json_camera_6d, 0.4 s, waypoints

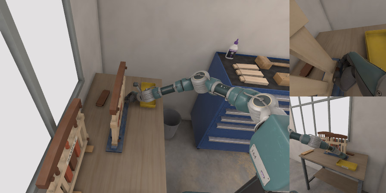R -139 30 1271, -81 51 30, 2 -49 87, 2, tips 17 34 106, 18 59 108, 6 44 66, -10 40 58, -21 40 53. Base. Camera 951, 9 -71 -70
{"arm": {"position": [-0.139, 0.030, 1.271], "rotation": [-0.590, -0.709, -0.386, 0.021, -0.491, 0.871], "gripper": 0.002, "thumb": [0.017, 0.034, 0.106], "index": [0.018, 0.059, 0.108], "middle": [0.006, 0.044, 0.066], "ring": [-0.010, 0.040, 0.058], "little": [-0.021, 0.040, 0.053]}, "base": [0.000, 0.000, 0.000]}

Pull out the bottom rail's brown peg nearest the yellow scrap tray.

{"arm": {"position": [-0.128, 0.033, 1.270], "rotation": [-0.590, -0.708, -0.387, 0.016, -0.490, 0.872], "gripper": 0.000, "thumb": [0.021, 0.057, 0.091], "index": [0.024, 0.036, 0.091], "middle": [0.007, 0.045, 0.062], "ring": [-0.011, 0.042, 0.056], "little": [-0.021, 0.041, 0.051]}, "base": [0.000, 0.000, 0.002]}
